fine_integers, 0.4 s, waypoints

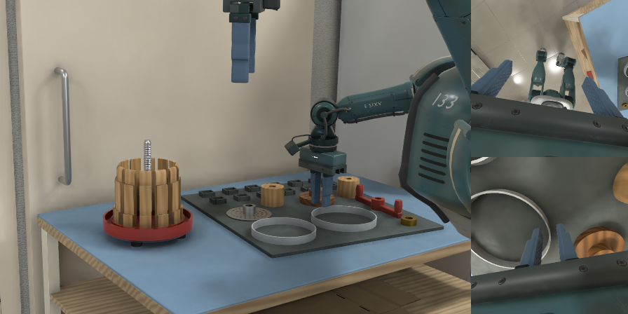R 262 -566 43, -1 -1 -100, 69 -72 0, 23. L 397 125 415, 0 0 -100, 0 -100 0, 110. Base. Camera 326 1071 508, 8 -97 -22, -100 -9 2
26203,-56563,4319,29108,11747,-107,2289,39748,12520,41461,31408,6,5,11000,0,0,0

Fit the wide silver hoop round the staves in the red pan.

25979,-56520,2820,29083,11815,-201,0,39740,12507,41469,31409,3,12,11000,-5,-1,-3
